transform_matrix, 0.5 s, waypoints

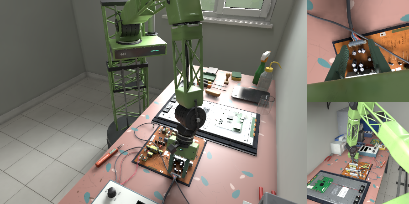R 928 -13 813, 28 -27 -92, -70 -71 0, 47. Base. Camera 1366 -247 1468, -80 25 -55, 30 95 0
matrix: 0.657 -0.701 0.277 0.928 -0.645 -0.713 -0.275 -0.013 0.390 0.002 -0.921 0.813; gripper: 0.047
base: 0.000 0.000 0.000

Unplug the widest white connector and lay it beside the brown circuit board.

matrix: 0.658 -0.699 0.278 0.929 -0.644 -0.715 -0.272 -0.014 0.389 0.000 -0.921 0.810; gripper: 0.037
